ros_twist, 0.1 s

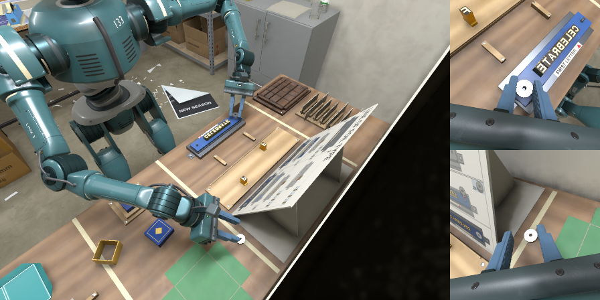R 698 -63 907, 59 50 -64, 64 -76 0, 38. L 389 289 903, 32 -55 -77, -87 -50 1, 24. Base. Camera 855 -267 1534, -44 47 -76, 73 69 0

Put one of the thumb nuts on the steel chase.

right_twist: {linear: {x: 0.000, y: 0.000, z: 0.000}, angular: {x: 0.00, y: 0.00, z: 0.00}}
right_gripper: {position: 0.038}
left_twist: {linear: {x: 0.000, y: -0.002, z: -0.003}, angular: {x: 0.00, y: 0.00, z: 0.00}}
left_gripper: {position: 0.000}
cmd_vel: {linear: {x: 0.000, y: 0.000}, angular: {z: 0.00}}
